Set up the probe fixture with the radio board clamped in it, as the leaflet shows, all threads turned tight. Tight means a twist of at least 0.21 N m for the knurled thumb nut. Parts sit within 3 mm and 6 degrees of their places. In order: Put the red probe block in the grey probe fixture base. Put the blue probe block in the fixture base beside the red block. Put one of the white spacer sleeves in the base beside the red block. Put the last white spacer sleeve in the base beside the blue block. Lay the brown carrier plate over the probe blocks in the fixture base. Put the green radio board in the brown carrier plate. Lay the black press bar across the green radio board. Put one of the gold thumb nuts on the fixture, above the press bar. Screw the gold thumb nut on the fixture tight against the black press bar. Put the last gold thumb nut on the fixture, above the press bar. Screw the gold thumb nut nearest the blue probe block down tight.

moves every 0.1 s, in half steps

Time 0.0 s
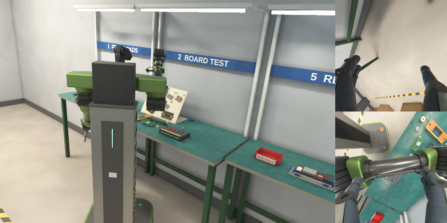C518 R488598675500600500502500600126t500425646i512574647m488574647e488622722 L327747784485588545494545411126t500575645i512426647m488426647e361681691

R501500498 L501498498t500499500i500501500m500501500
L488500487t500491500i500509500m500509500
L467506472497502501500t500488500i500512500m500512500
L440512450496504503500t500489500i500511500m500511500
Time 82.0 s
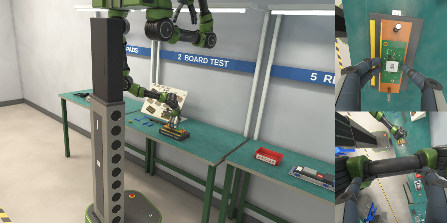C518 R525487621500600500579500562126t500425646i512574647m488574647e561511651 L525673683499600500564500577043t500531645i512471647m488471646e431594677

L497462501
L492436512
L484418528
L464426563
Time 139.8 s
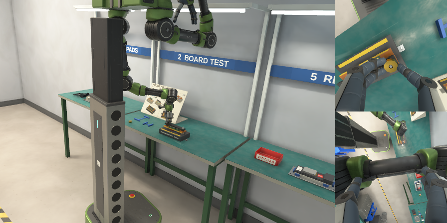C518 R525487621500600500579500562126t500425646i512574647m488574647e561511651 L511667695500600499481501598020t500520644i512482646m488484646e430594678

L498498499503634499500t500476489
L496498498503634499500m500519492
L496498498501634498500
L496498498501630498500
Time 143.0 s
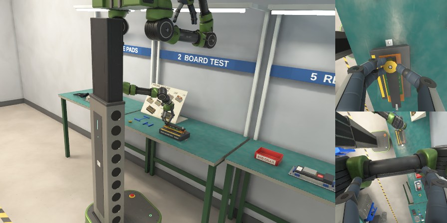C518 R525487621500600500579500562126t500425646i512574647m488574647e561511651 L512667695499600500580501560018t500518644i512482646m488484646e413594677

L498498499500498500500
hold
hold
hold
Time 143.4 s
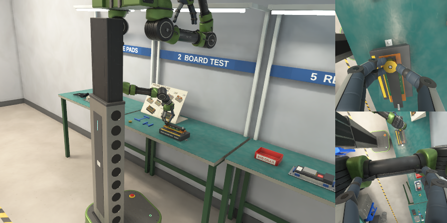C518 R524487621500600500579500562126t500425646i512574647m488574647e561511651 L512667695499600500582501558018t500518644i512482646m488484646e413594677

hold
Lt500480491i500517493m500517493
Lt500491497i500508498m500508498
Lt500501500i500499500m500499500
Lt500502500i500498500m500498500
Lt500503500i500497500m500497500
Lt500503500i500497500m500497500
Lt500506500i500494500m500492500
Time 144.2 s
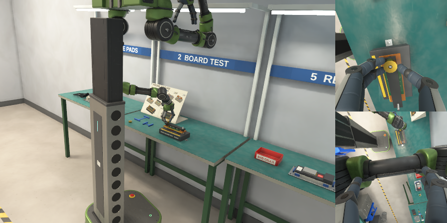C518 R524487621500600500579500562126t500425646i512574647m488574647e561511651 L512667695499600500582501558026t500522644i512478646m488480646e413594677

Lt500505501m500491500
Lt500504501m500494500
L498500499m500498500
hold
L497484501t500501500
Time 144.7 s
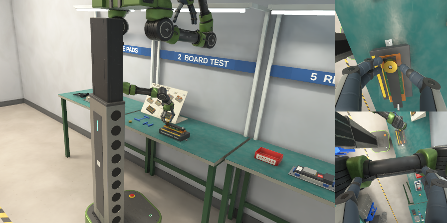C518 R524487621500600500579500562126t500425646i512574647m488574647e561511651 L512667695499600500582501558036t500527645i512474646m488473646e413594677

L496462500500498500500
L479448510500482500500
L456448521500458500500
L432462533500434500500
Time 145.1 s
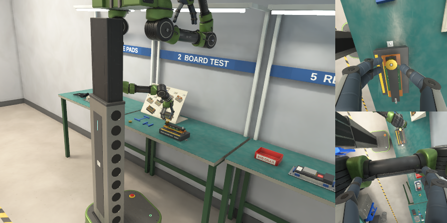C518 R525487621500600500579500562126t500425646i512574647m488574647e561511651 L510662696499600500578501562037t500528645i512474646m488473646e410594677

L417478541500416500500
L408496546502408501500
L405506546502404501500
L405514546502404501500
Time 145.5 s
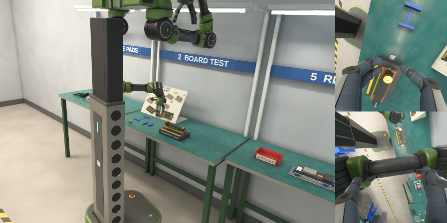C518 R524487621500600500579500562126t500425646i512574647m488574647e561511651 L494658704500600499535501594037t500528645i512474646m488473646e403593675

L407518547502404501500
L407520547502404501500
L404522548502404501500
L405524546502406501500
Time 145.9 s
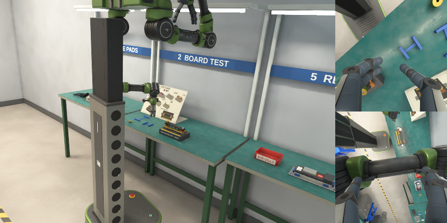C518 R524487621500600500579500562126t500425646i512574647m488574647e561511651 L479662712500600499479501598037t500528645i512474646m488473646e400592672

L405524546502406501500
L405526546501404503500
L405524546501404503500
L405524546500404500500
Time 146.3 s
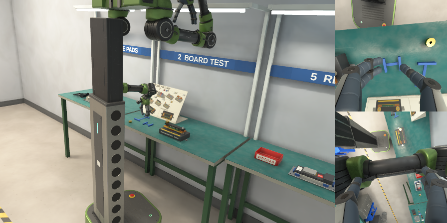C518 R524487621500600500579500562126t500425646i512574647m488574647e561511651 L463666720500600500430501571037t500528645i512474646m488473646e401592667

L405524546500406500500
L405524546500406500500
L405524546501406503500
L411524543501412503500
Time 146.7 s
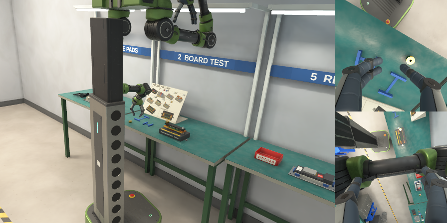C518 R524487621500600500579500562126t500425646i512574647m488574647e561511651 L447670728501600500403501523037t500528645i512474646m488473646e407592663

L420524538501420503500
L436526530499436502500
L453528523500452500500
L471524512500472500500
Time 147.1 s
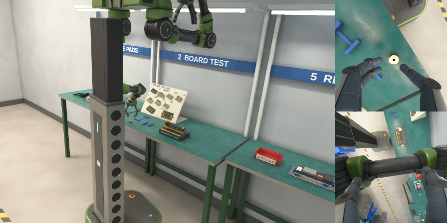C518 R524487621500600500579500562126t500425646i512574647m488574647e561511651 L435675734501600499402501482037t500528645i512474646m488473646e414593664

L486514506502486501500
hold
hold
hold
